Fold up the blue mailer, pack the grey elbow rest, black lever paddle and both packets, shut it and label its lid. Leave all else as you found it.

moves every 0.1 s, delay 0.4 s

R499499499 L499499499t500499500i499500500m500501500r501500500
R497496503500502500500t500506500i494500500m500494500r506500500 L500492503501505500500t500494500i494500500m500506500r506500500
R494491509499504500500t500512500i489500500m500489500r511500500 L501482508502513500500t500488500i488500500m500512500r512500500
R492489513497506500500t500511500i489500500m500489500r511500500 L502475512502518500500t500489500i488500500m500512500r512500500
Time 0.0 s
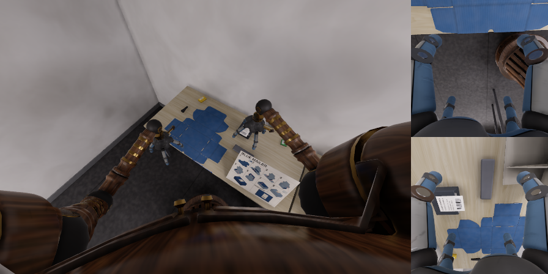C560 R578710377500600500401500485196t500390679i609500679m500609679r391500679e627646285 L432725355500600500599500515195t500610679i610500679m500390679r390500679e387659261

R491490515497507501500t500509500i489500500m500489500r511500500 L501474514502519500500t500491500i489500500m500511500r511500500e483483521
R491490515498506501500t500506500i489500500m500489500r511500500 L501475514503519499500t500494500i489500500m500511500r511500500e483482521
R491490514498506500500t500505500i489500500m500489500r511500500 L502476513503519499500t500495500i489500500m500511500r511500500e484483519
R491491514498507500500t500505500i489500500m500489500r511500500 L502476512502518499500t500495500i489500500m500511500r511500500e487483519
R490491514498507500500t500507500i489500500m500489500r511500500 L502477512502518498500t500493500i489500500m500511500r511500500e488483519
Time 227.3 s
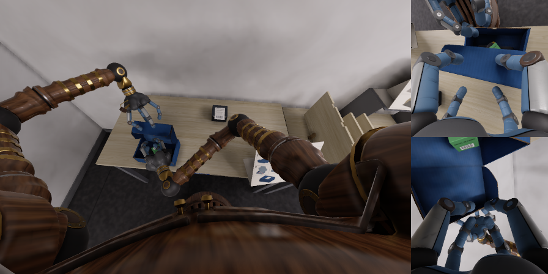C560 R425673337447519582445419483034t500473679i528500679m500527679r473501679e541633341 L420664369530588463425498434099t500559678i560500679m500440679r440500679e352578305

Re500486495 Lt500500501e505492502
Re499486495 Le505492502
Re499486495 L501499499e505493502
Re499486495 L501499499e505493502
Re499488495 Le505494502
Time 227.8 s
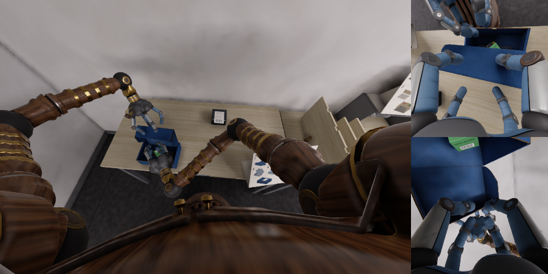C560 R425686336446519582445419483034t500473679i528500679m500527679r473501679e541636337 L420677369530588463425498434100t500560679i560500679m500440679r440500679e354585305

Re500490496 Le505495502
Re500492497 Le504497502
R501498499e499493498 Le504498502
Re500494499 Lt500500499
hold
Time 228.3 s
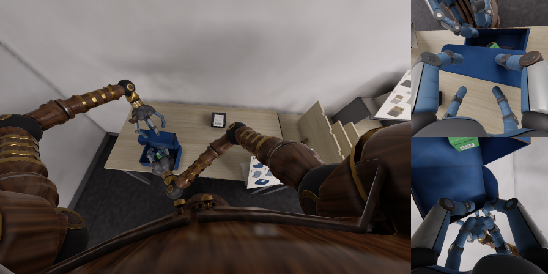C560 R425695336447519582445419483034t500473679i528500679m500527679r473501679e540640334 L420686369530588463425498434100t500560679i560500679m500440679r440500679e356590306

L501498499
L501498499t500499500
hold
hold
R493483490493499502500
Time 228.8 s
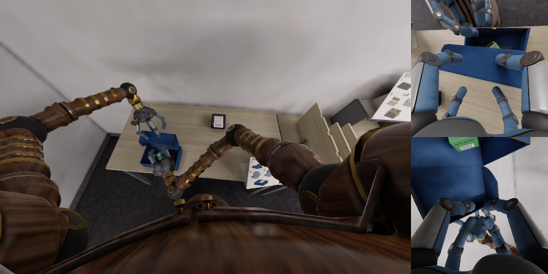C560 R425698336446519582444419483034t500473679i528500679m500527679r473501679e539640333 L420690369530588463425498434100t500560678i560500679m500440679r440500679e357592306

R485466480485498504500e503493506
R480459478482498505500e501492506
R482460480482498505500e501494505
R496468479482498505500e510498505
R513481479483498505500e524501504 Lt500500501
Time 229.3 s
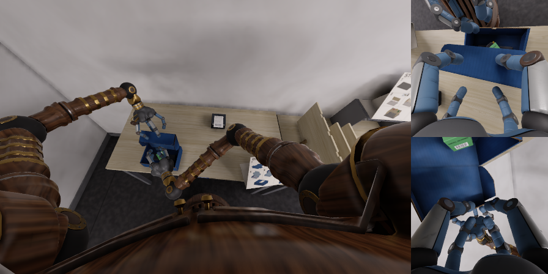C560 R423694333445524580446416489034t500473679i528500679m500527679r473500679e540640333 L420690369530588463425498434100t500560679i560500679m500440679r440500679e357591306

R528502487483498505500e541501505
R538520497483498505500e554498507
R541530503483497505500e559494508
R540533507482497504500e560489507
R538535509482498504500e558485505
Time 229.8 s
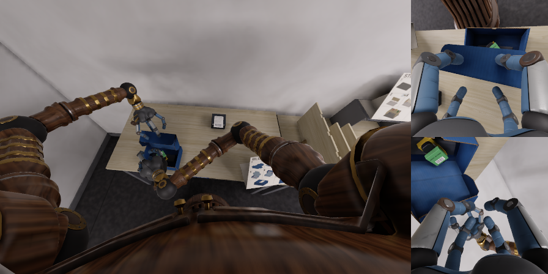C560 R421679322440545566454413517034t500473679i528500679m500527679r473500679e545639336 L420690369530588463425498434099t500560679i560500679m500440679r440500679e357592306

R538536510482498504500e554482504 Lt500499499
R537536510482498504500 Lt500498499
R536536512482497503500
R536538514481497503500
R535538515481498504500
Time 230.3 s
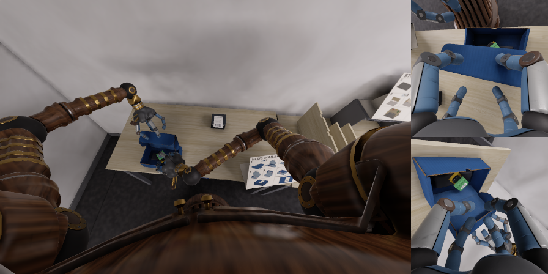C560 R442699324432559544461420546034t500473679i528500679m500527679r473500679e581634338 L419690369530588463425498434100t500560679i560500679m500440679r440500679e356592306

R533539516482498504500e529486497
R529538516483497504500e517488500
R512530514488498503500
R494521509493499501500
R483514504
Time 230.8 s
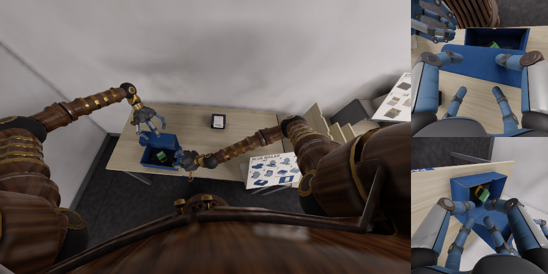C560 R458717330426564522464436568034t500473679i528500679m500527679r473500679e600628336 L419690369530588463425498434100t500560679i560500679m500440679r440500679e356592306

R482510502
R489511500
R497511500
R501508500
hold
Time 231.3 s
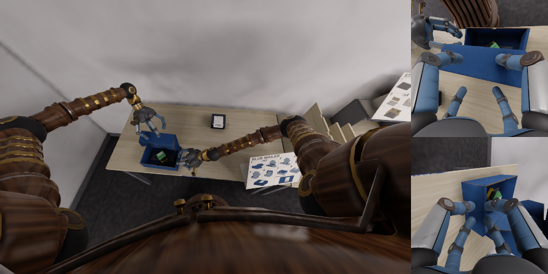C560 R458730335424564510465446576034t500473679i528500679m500527679r473500679e600628336 L419690369530588463425498434100t500560679i560500679m500440679r440500679e356592306

R500506500i497497500m496498499
Ri497496500m495497499
Ri496496500m495496499
Ri496495500m494496499
Ri496494500m494495499
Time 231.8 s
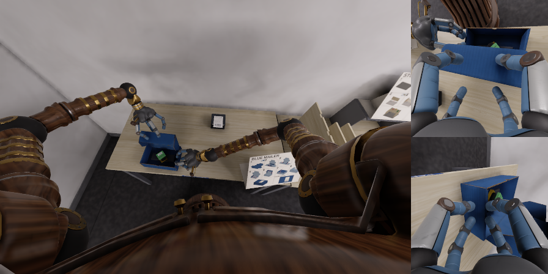C560 R456732335423563510465445576037t500473679i530503679m503530680r473500679e597631334 L419690369530588463425498434100t500560679i560500679m500440679r440500679e356592306

Ri496494499m494495498
Ri496493499m494494498 L499504493t500500501
Rm493494498 L497510483501501499500
Ri496493499 L495514476
Ri495492499m493494498 L495516474
